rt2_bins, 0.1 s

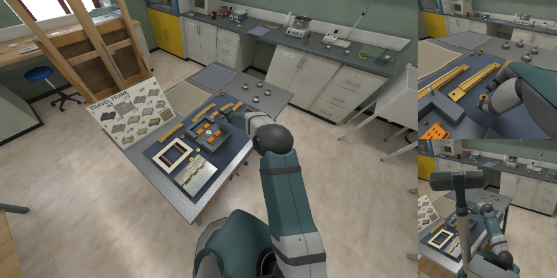R 553 591 85, -10 57 -82, 98 18 0, 5, tips 15 32 124, 16 60 126, 7 44 63. Base. Head 41 55. Camera -5 221 771, 43 38 -82, 66 -76 0

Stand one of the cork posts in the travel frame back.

0 110 136 129 128 128 133 255 128 128 128 128 128 128 128 128 128 128 128 128 128 128
